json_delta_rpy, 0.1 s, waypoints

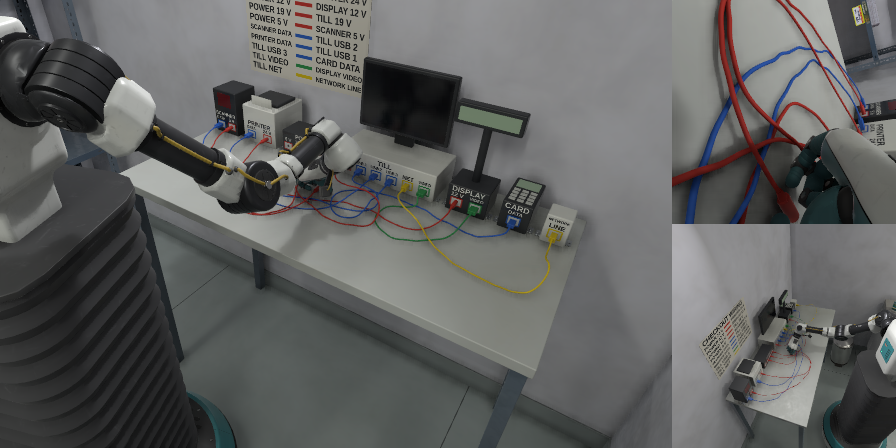R 561 -380 -1, 46 -7 -88, 14 99 0, 13, tips 17 27 105, 18 66 106, 7 43 73, -10 40 65, -21 39 58. Base. Camera -512 -660 695, 79 16 -59, 22 -97 3

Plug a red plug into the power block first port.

{"arm": {"position": {"x": -1.4, "y": -0.1, "z": 9.8}, "grip": 0.00, "thumb": {"thumb_x": 0.6, "thumb_y": 10.8, "thumb_z": -3.3}, "index": {"index_x": 2.0, "index_y": -11.0, "index_z": -4.0}, "middle": {"middle_x": 0.0, "middle_y": -0.2, "middle_z": -2.0}, "ring": {"ring_x": 0.0, "ring_y": -0.1, "ring_z": -3.1}, "little": {"little_x": 1.0, "little_y": -0.3, "little_z": -2.5}}, "base": {"forward": -0.6, "left": -0.4, "turn_left": -0.1}}
